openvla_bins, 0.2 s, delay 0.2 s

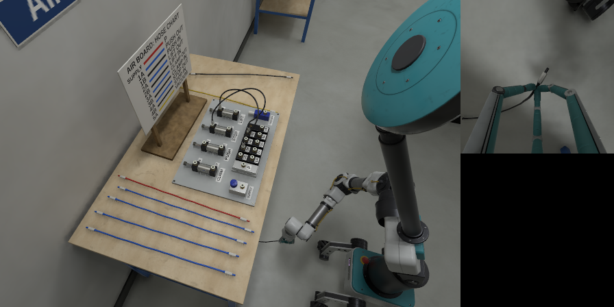R 341 551 1651, 0 56 83, -7 83 -56, 1, tips 0 -10 200, 3 4 200, -5 3 201. Base. Camera 1841, -1 -56 -83

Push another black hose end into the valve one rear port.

127 121 119 129 126 127 25 128 128 128 128 128 128 128 128 128 128 128 128
